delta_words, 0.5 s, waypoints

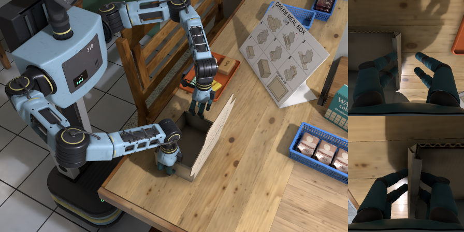R -8 1110 694, 1 100 0, 49 0 87, 3, tips 19 -1 128, 19 18 129, -19 18 129, -19 -1 128. L 115 1047 925, -1 100 -2, 49 3 87, 35, tips 19 26 131, 19 -25 130, -19 -25 130, -19 26 131. Base. Camera 1139, 1 76 65, 100 -1 0

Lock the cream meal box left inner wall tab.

R right 2 down 6 near 1 tipaway 0 close 3t500514492i500472485m500473486r500522485 L right 1 up 21 near 19 tipaway 0 open 6t500500500i500494504m500493503r500500500
